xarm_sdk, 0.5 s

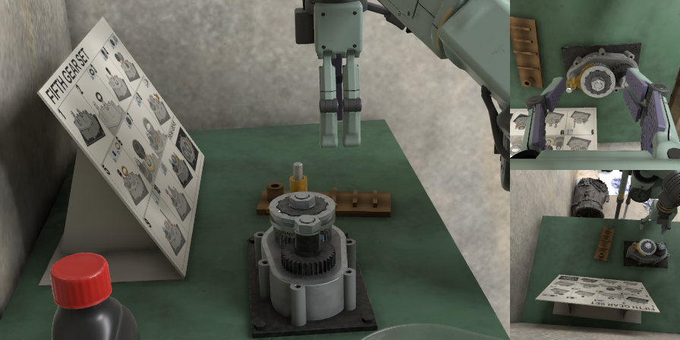R 461 134 209, 0 0 -100, -36 93 0, 80. Base. Camera 196 985 527, 37 -84 -39, -92 -38 -5
arm.set_servo_cartesian([460.7, 134.1, 208.9, -179.9, 0.2, -158.9])
arm.set_gripper_position(570)
base.move(0.0, 0.0, 0.0)

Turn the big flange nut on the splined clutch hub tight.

arm.set_servo_cartesian([456.3, 131.5, 210.5, -179.9, -0.1, -158.9])
base.move(-0.1, 0.0, 0.0)
